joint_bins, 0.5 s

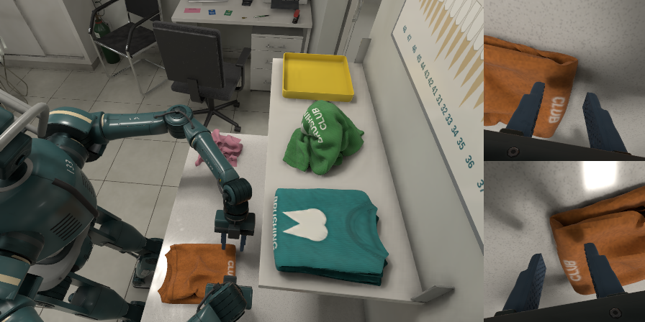R joints 76 36 -69 79 -87 89 -48, 535 -147 972, -5 34 -94, -100 1 6, 44. L joints 91 13 -95 68 -72 73 -39, 535 -17 970, -6 -33 -94, 100 -1 -6, 43. Torso joints 405. Base. Camera 583 -357 1813, -4 62 -78, 100 6 0

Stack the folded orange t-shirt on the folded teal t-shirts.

118 118 123 108 128 125 117 101 114 120 123 110 133 125 116 101 131 128 128 128
